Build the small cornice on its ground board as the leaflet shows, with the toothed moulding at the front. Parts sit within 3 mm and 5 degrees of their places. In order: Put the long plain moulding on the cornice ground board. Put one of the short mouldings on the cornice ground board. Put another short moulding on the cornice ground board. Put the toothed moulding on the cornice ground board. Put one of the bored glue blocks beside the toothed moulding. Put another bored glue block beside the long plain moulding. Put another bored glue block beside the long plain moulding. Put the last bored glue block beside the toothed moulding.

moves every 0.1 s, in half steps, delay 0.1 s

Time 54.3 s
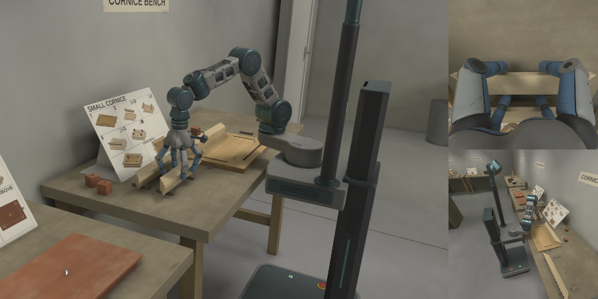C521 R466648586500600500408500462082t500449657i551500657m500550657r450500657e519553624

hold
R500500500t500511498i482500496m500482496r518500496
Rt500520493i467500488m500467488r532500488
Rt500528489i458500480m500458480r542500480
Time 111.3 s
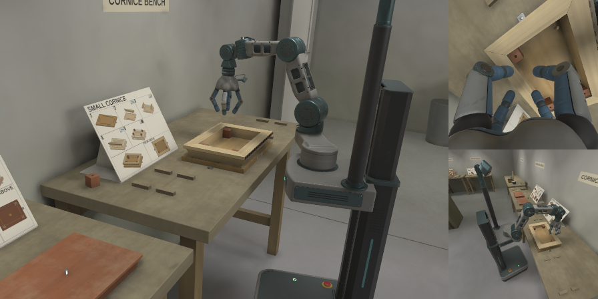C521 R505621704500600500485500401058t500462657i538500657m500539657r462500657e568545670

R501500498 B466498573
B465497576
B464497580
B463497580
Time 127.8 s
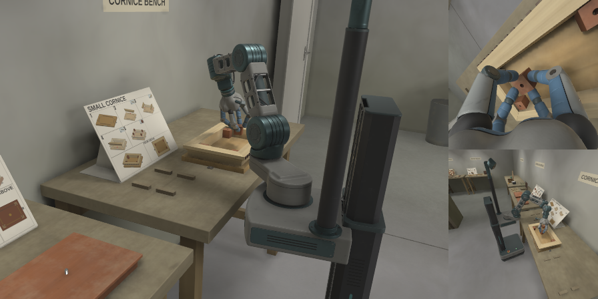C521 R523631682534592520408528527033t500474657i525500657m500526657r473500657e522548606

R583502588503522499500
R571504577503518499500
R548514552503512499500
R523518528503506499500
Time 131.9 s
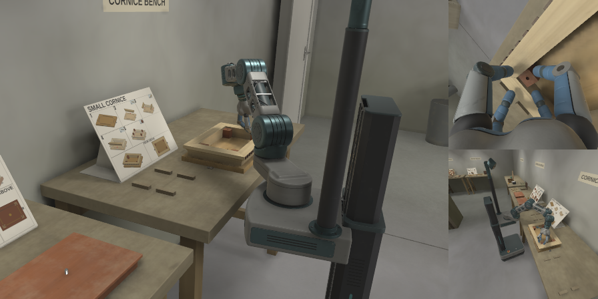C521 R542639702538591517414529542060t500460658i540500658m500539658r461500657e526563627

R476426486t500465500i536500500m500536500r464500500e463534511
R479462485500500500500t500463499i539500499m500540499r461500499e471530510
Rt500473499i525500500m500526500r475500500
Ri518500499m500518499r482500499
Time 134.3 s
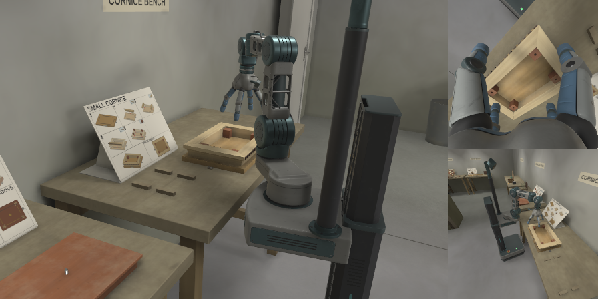C521 R524608653500600500406500535160t500406657i593500658m500593657r406500657e545538584

hold
hold
hold
hold
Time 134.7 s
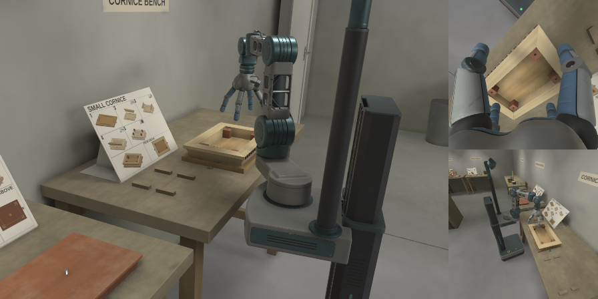C521 R524608653500600500406500535160t500406657i593500658m500593657r406500657e545538584

hold
hold
hold
hold
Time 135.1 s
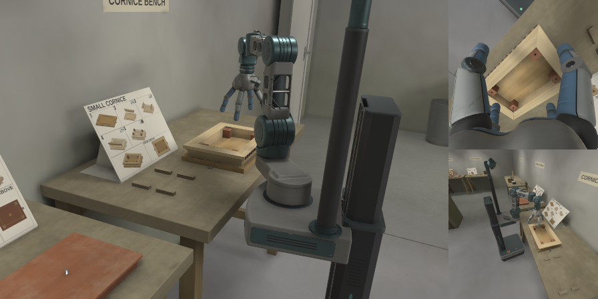C521 R524608653500600500406500535160t500406657i593500658m500593657r406500657e545538584

done
